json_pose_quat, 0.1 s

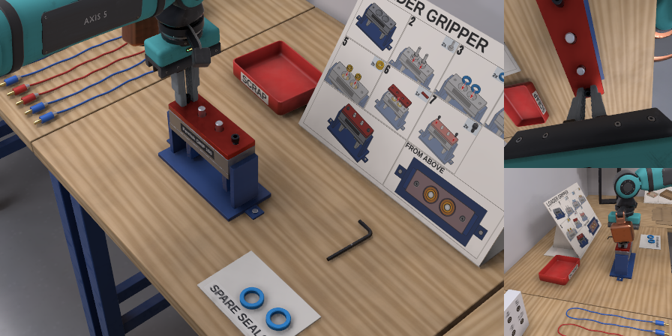R 537 120 136, 0 0 -100, -100 4 0, 12. Camera -18 -731 956, 45 56 -70, 77 -63 0
{"arm": {"position": [0.537, 0.120, 0.136], "rotation": [0.002, -0.692, 0.722, 0.001], "gripper": 0.012}}

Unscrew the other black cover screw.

{"arm": {"position": [0.536, 0.120, 0.139], "rotation": [0.001, -0.706, 0.708, 0.001], "gripper": 0.000}}
